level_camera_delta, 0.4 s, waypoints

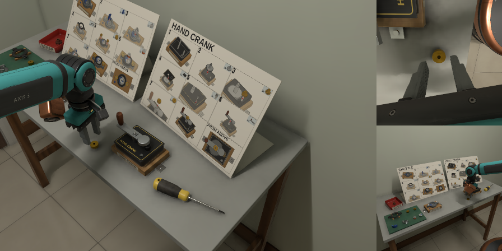R -282 752 714, 0 100 0, -46 0 -89, 36. Base. Camera 1602, 0 71 71, 100 0 0

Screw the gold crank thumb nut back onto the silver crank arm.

R500531500 B500500500
